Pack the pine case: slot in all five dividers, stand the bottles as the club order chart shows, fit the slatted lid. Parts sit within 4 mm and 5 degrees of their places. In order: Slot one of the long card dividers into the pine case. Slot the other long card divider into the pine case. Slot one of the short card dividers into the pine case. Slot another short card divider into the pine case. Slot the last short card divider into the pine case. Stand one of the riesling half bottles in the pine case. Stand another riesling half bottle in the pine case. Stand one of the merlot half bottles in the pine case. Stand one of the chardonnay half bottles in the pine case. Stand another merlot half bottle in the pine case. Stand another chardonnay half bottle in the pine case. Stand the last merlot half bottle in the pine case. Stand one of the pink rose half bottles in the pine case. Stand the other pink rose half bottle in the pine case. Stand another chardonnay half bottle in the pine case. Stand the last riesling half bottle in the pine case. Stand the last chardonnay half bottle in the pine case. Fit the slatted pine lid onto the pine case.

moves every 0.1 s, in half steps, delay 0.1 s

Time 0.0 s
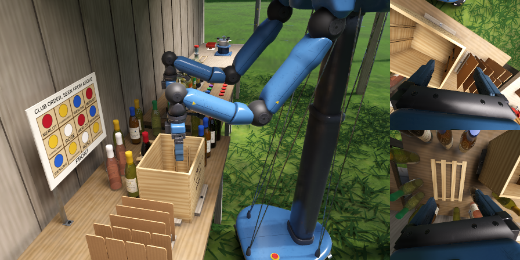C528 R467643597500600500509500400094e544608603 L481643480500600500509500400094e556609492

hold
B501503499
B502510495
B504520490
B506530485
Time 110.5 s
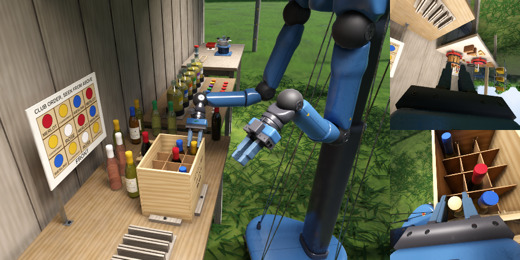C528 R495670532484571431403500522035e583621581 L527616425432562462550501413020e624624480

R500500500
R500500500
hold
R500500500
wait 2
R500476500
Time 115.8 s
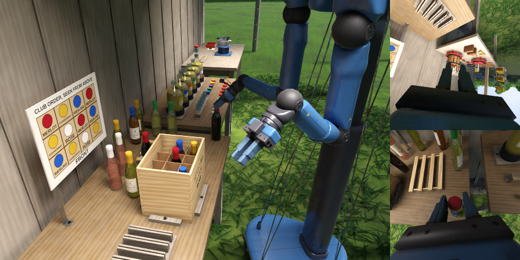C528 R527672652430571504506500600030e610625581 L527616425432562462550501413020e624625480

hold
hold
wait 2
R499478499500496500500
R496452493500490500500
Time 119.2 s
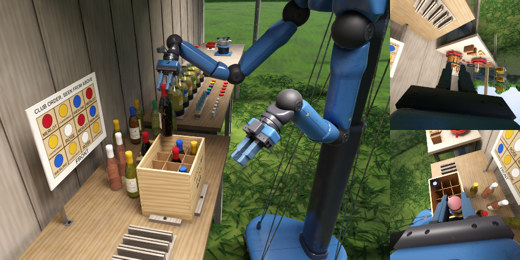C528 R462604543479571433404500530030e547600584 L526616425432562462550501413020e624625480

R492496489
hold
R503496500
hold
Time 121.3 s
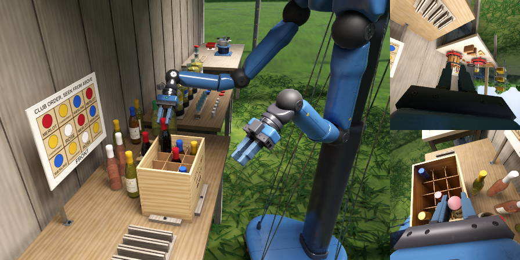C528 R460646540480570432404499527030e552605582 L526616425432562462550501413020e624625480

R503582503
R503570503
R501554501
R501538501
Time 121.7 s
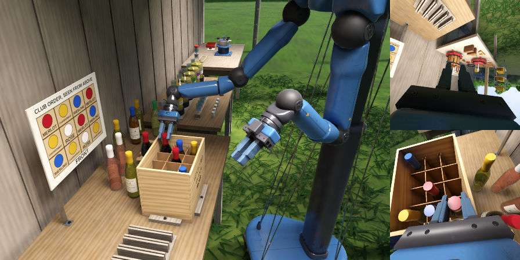C528 R460664540480570432404500527030e550604582 L526616425432562462550500413020e624625480

R501526501
R501510501
R503504500500500500510
R503502500500500500505
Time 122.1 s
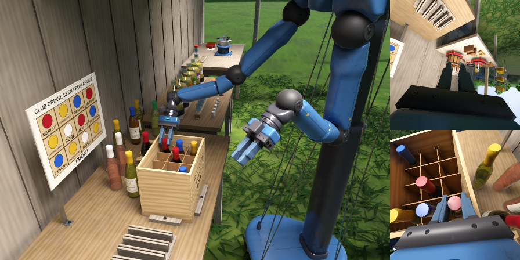C528 R460670540481571432404500527030e547601582 L526616425432562462550501413020e624624480

hold
hold
hold
hold
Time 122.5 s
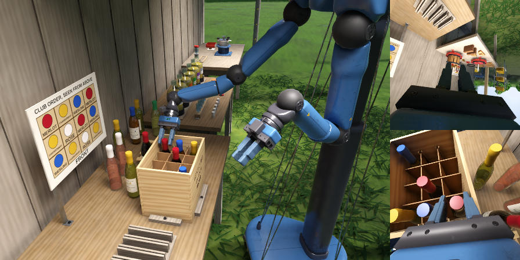C528 R461670540481571432404499527040e547601582 L527616425432562462550501413020e624624480

hold
hold
hold
R501476501
R501448501500502500509
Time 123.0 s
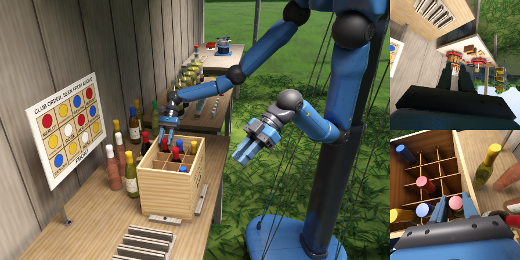C528 R460670540480571432404499527035e547601582 L527616425432562462550501413020e624624480

R500426506
R500418511500502500500
R497434531500506500500
R492456552499512499500
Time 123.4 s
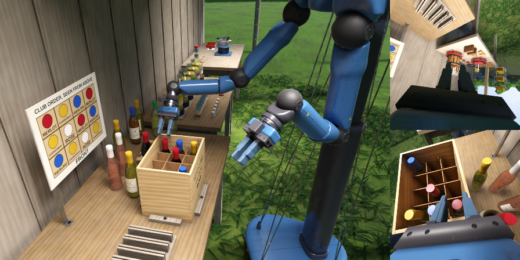C528 R460655542479571433404499528042e552605583 L526616425432562462550501413020e624625480

R487476578499518499500
R482488599500522500500
R482494607500524500500
R482496610500524500500
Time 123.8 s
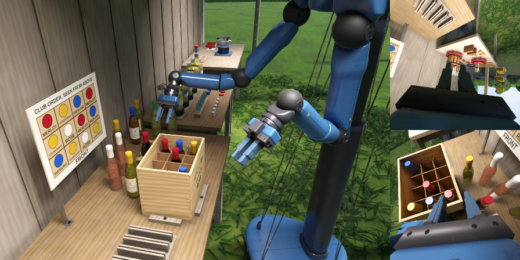C528 R458649558471571436409500541044e554607589 L526616425432562462549501413020e624625480

R483498609500524500500
R483500603500524500500
R484500592500522500500
R487500578500518500500
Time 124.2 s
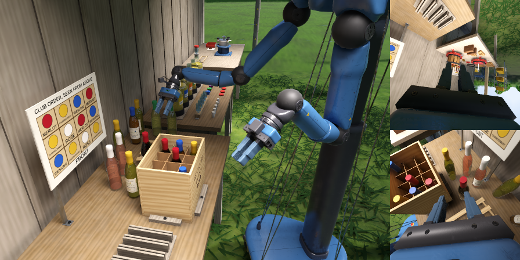C528 R454648582460571442418500557044e555606597 L527616425432562462550501413020e624625480

R491500559500514500500
R495500541501510499500
R497498523
R497498508501502501500
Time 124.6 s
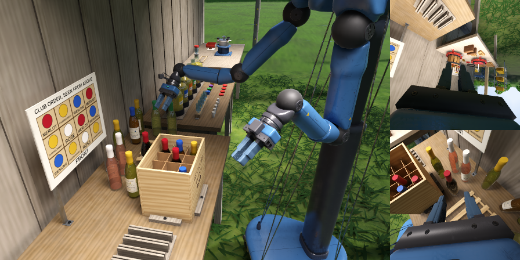C528 R451648596454571447425500566044e554605602 L526616425432562462550501413020e624625480

hold
hold
hold
B500498503
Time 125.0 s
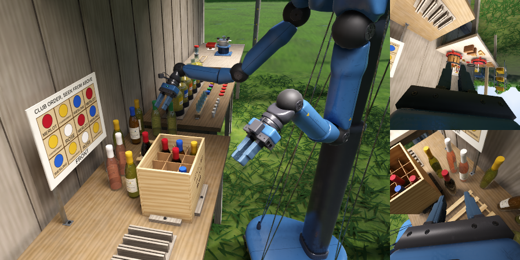C528 R451648597453571448425500566044e554604602 L527616425432562462550501413020e624625480

B501494512
B503488525
R500500503 B505482538
B507476550
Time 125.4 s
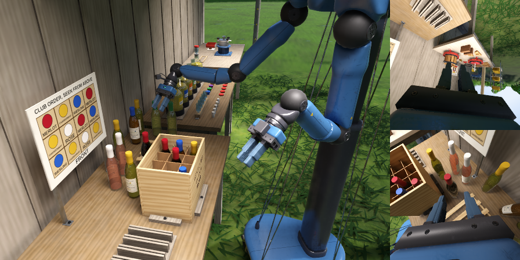C528 R447648590456571445422499562044e551605602 L532616422434562458554501416020e625625483

B508472559
B509469565
B510468570
B510467573
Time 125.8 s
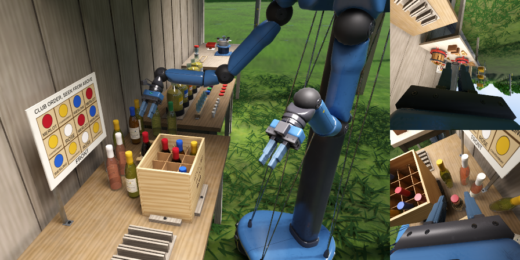C528 R434648568467571438411500546044e535605598 L548616418443562446569501428020e629625494

B510467572
B509468569
B509471564
B508474556
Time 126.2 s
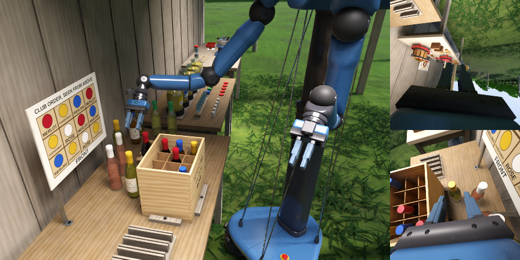C528 R425648537482571432403500526044e517604589 L569616417456562435583501444020e631625508

B506478546
B504484535
B502490523
hold
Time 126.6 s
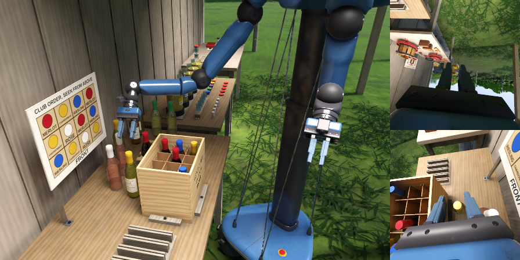C528 R422649518491571430401500513044e506604581 L581616418465562430590500456020e631625518

hold
hold
hold
hold
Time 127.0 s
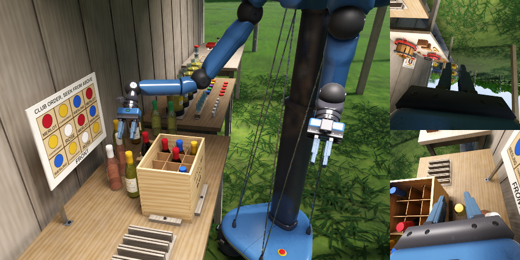C528 R423648517491571430401499512044e505605580 L583616418466562430590501457020e631625519

hold
hold
hold
hold
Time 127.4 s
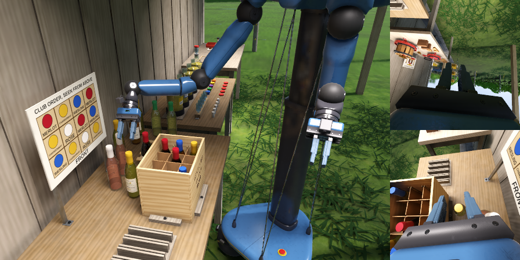C528 R422648517491571430401500512044e505605580 L582616418466562430590500457020e631625519

hold
R500502500 L500504500
R500514500e500514500 L500514500e500514500
R500524500e500528500 L500524500e499528499
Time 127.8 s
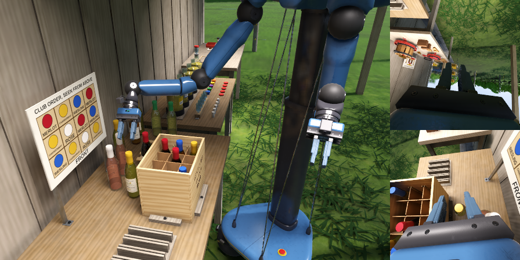C528 R423649517491571430401499512044e505604580 L583617418466562430590501457020e631624519

R500526500e500530500 L500524500e499530499
R500514500e500516500 L500512500e499516499
R500502500
hold
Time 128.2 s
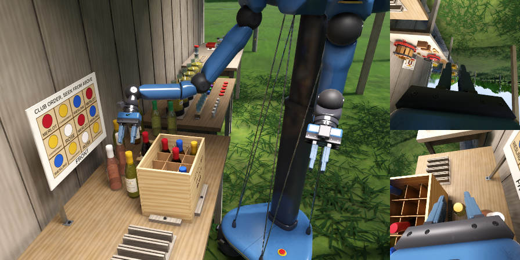C528 R422653517491571430401500512044e505610580 L582621418466562430590501457020e631630519

hold
hold
R500520500
R500540500
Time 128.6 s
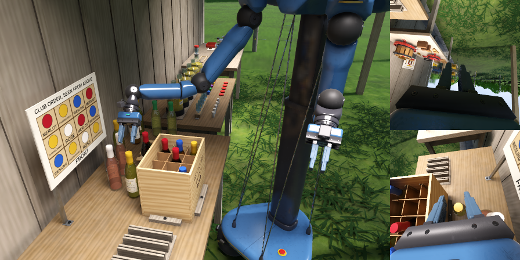C528 R423654517491571430401499512044e505609580 L583621418466562430590501457020e631629519

R499552501
R499554501 L500500500
R501552501
R501544501
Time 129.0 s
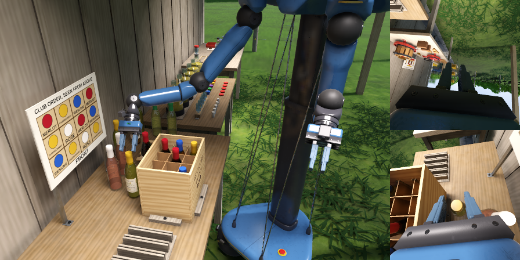C528 R422665517491571430401500512044e503608579 L582621418466562430590501457020e631629519

R499532501
R499522501
R501514501
R500506500
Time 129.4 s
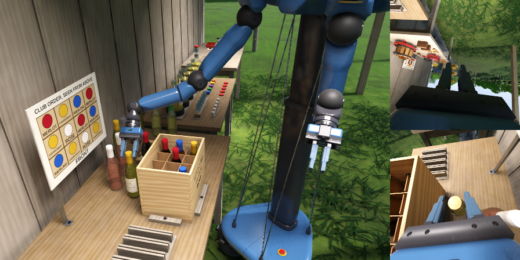C528 R422672517491571430401500512044e501606579 L583621418466562430590501457020e631629519

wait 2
R501498499500500500473
hold
R501500501
hold
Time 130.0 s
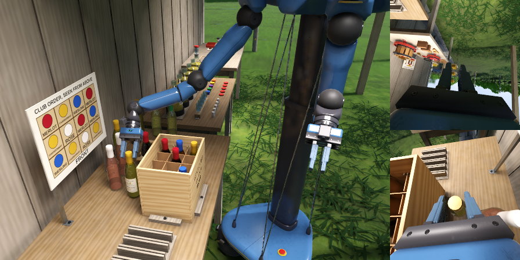C528 R422672517491571430401500512044e501606579 L583621418466562430590501457020e631629519

hold
hold
hold
hold
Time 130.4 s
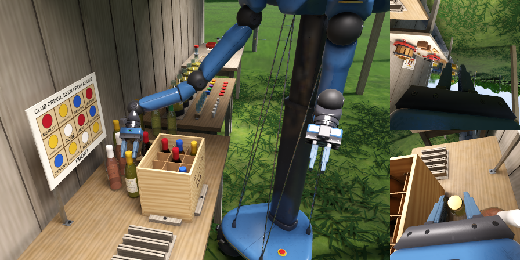C528 R422673517491571430401500512034e501606579 L583621418466562430590501457020e631629519

hold
hold
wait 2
R500476500
R500450500
